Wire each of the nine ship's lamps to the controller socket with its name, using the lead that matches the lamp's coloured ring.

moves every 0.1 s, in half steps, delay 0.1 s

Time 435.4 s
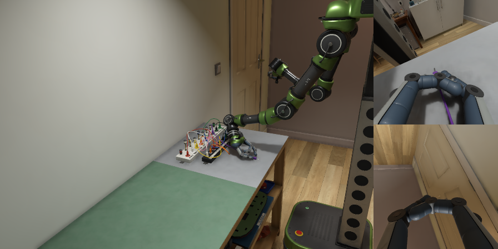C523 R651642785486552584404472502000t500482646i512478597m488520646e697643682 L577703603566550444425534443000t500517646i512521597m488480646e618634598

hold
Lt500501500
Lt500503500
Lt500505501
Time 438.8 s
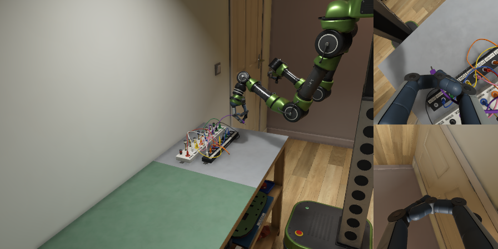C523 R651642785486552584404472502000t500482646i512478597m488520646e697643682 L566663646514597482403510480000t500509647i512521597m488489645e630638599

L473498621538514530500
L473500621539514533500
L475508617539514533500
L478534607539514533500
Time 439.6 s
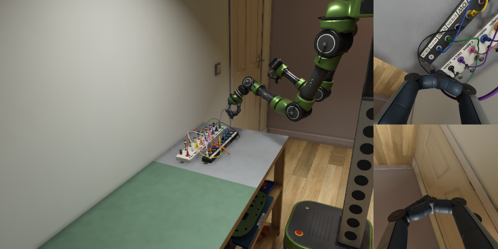C523 R651642785486552584404472502000t500482646i512478597m488520646e697643682 L558675678481596522402482493000t500509647i512521597m488489645e636640597

L504596497536512531500
L505580494529510523500
L505566494518508513500
L504540496
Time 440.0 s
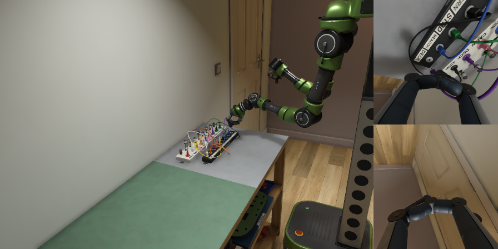C523 R651642785486552584404472502000t500482646i512478597m488520646e697643682 L559689678470587538405469494000t500509647i512521597m488489645e643643588

L502522496
hold
hold
hold
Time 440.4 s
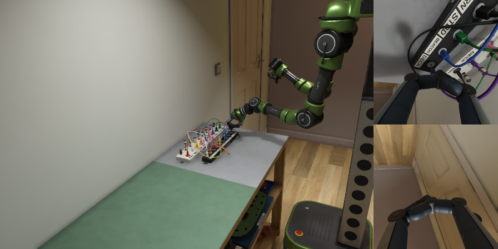C523 R651642785486552584404472502000t500482646i512478597m488520646e697643682 L559691678469586540405469495000t500509647i512521597m488489645e644644587

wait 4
L503498495499500502500
L501498494496500503500
L500502496
L500506500
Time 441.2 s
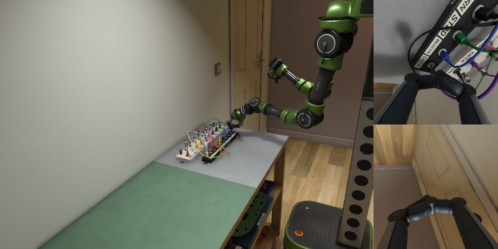C523 R651642785486552584404472502000t500482646i512478597m488520646e697643682 L559691677469587539405468495000t500509647i512521597m488489645e644644587

L500508504
L499506506
L498506504
L500508500
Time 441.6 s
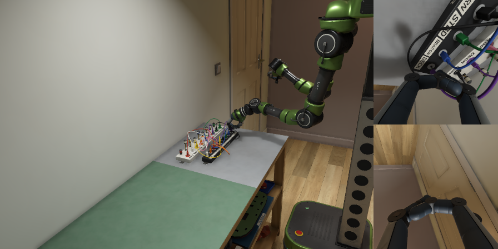C523 R651642785486552584404472502000t500482646i512478597m488520646e697643682 L558693678468587538406468495000t500509647i512521597m488489645e643643588

L502510496
L502512496
L502510496
hold
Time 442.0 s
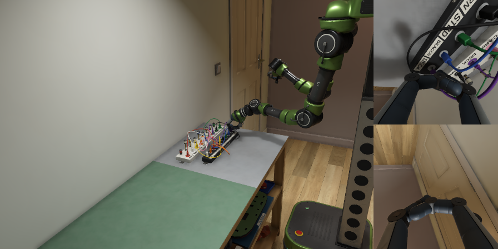C523 R651642785486552584404472502000t500482646i512478597m488520646e697643682 L558694678468587538406468495000t500509647i512521597m488489645e643643588

hold
hold
L501508498
L501512498
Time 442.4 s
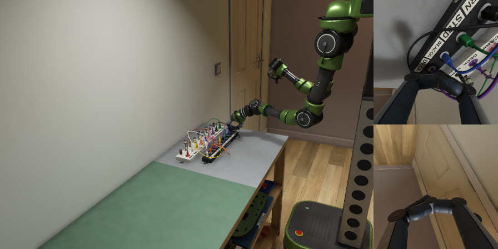C523 R651642785486552584404472502000t500482646i512478597m488520646e697643682 L558695678468587539406468495000t500509647i512521597m488489644e643643588

L501516498
L502518496
L500520496
L499522497
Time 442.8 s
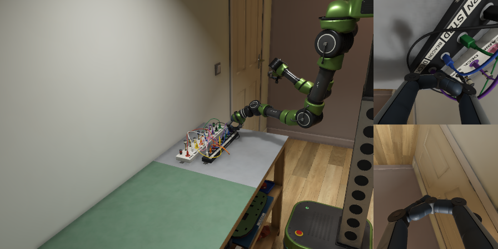C523 R651642785486552584404472502000t500482646i512478597m488520646e697643682 L558696678468586539406467495000t500509647i512521597m488489644e643643588

L499522497
L500524496
L500524496
hold
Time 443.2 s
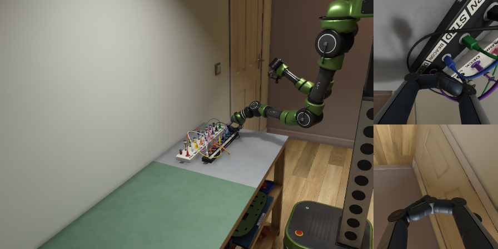C523 R651642785486552584404471502000t500482646i512478597m488520646e697643682 L559697678468586539406467495000t500509647i512521597m488490643e643643588

hold
hold
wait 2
L498508495
L498500495
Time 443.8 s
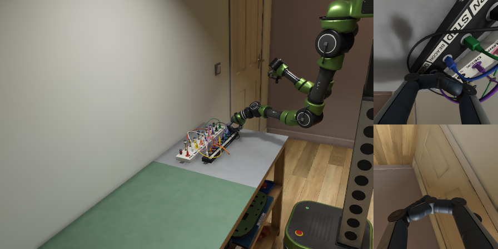C523 R651642785486552584404472502000t500482646i512478597m488520646e697643682 L559698678468586540406467495000t500509647i512521597m488490643e643643588

L500496496
L500492496
hold
hold
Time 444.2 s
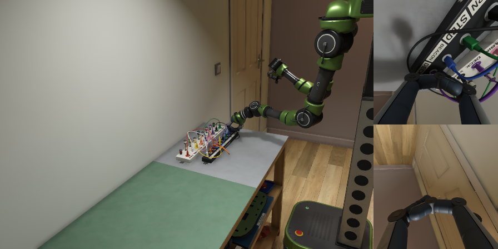C523 R651642785486552584404472502000t500482646i512478597m488520646e697643682 L558697678468587539405468495000t500509647i512521597m488489644e643643588

hold
Lt500503499m500498499
Lt500512499m500492498
Lt500510497m500492498
Lt500512499m500492498
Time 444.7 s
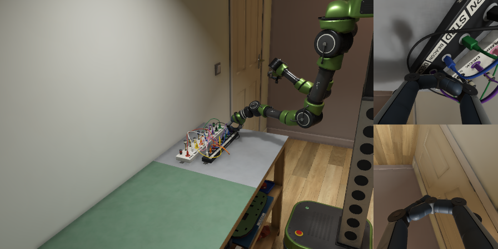C523 R651642785486552584404472502000t500482646i512478597m488520646e697643682 L558697678468587538406468495000t500515646i512521597m488485643e643643588

Lt500503500m500493502
Lt500499501m500497504
Lt500496500m500501503
Lm500502502
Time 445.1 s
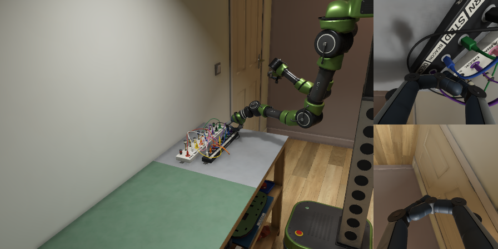C523 R651642785486552584404472502000t500482646i512478597m488520646e697643682 L558697678468587538406468495003t500520646i512521597m488478645e643643588

Lm500502501
L501498498m500501501
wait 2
L507490486
L515478474
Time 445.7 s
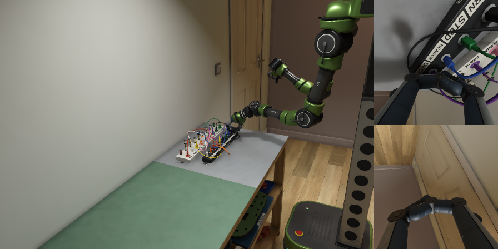C523 R651642785486552584404472502000t500482646i512478597m488520646e697643682 L558697678468587538406468495000t500518646i512521597m488480646e643643588

L524456461
L527434455
L525404459
L520382465
